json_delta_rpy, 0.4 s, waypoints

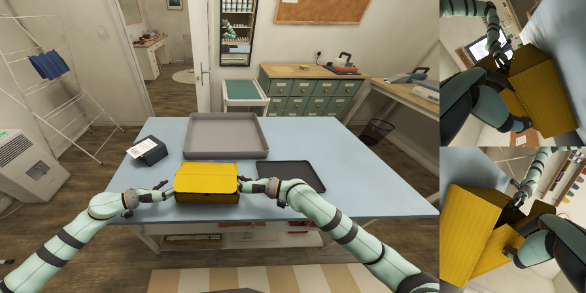R 481 -107 107, 88 34 -33, -32 94 13, 0, tips 15 39 101, 18 48 106, 3 48 104. L 489 135 77, 82 -50 -28, 44 86 -23, 48, tips 13 -11 104, 18 -71 105, 1 -72 106. Base. Head -5 34. Camera 163 -8 553, 73 -7 -68, -9 -100 1

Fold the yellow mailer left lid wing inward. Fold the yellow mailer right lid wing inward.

{"right": {"position": {"x": -2.6, "y": -3.6, "z": 1.7}, "rotation": {"roll": 0.2, "pitch": 0.2, "yaw": 1.1}, "thumb": {"thumb_x": 1.6, "thumb_y": 19.5, "thumb_z": -11.5}, "index": {"index_x": -2.8, "index_y": -24.8, "index_z": -12.0}, "middle": {"middle_x": 1.1, "middle_y": -8.7, "middle_z": -4.5}}, "left": {"position": {"x": -1.0, "y": -22.1, "z": 3.0}, "rotation": {"roll": -0.2, "pitch": -0.2, "yaw": 0.2}, "grip": 0.39, "thumb": {"thumb_x": -0.1, "thumb_y": 0.5, "thumb_z": 0.0}, "index": {"index_x": 0.3, "index_y": 6.4, "index_z": 0.0}, "middle": {"middle_x": 2.0, "middle_y": 25.7, "middle_z": -9.0}}, "base": {"forward": 0.0, "left": -0.2, "turn_left": 0.0}, "head": {"pan": 0.0, "tilt": 0.1}}
